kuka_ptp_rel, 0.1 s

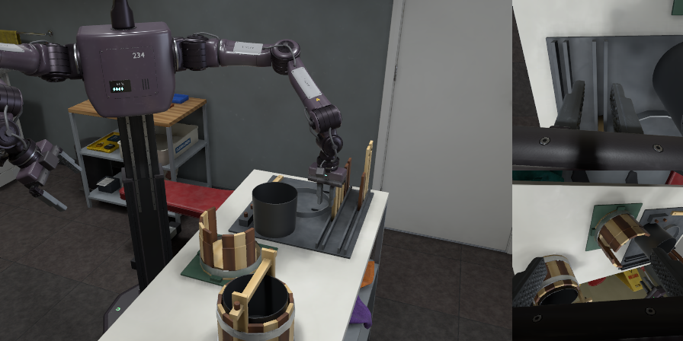R joints 117 41 -128 81 -57 55 73, 537 -185 1216, -18 53 -82, -86 32 40, 110. L joints 92 68 -123 67 -61 12 -132, 456 553 1004, 0 0 -100, -69 -72 0, 27. Torso joints 922. Base. Camera 1660 -6 1778, -86 24 -45, 27 96 -1

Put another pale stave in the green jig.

R: PTP_REL {A1 0.08, A2 0.12, A3 0.11, A4 0.28, A5 -0.03, A6 -0.17, A7 0.14}
L: PTP_REL {A1 0.03, A2 0.15, A3 -0.01, A4 0.07, A5 0.03, A6 -0.01, A7 -0.08}
SET_base({forward -1.6, left 1.0, turn_left 0.16})
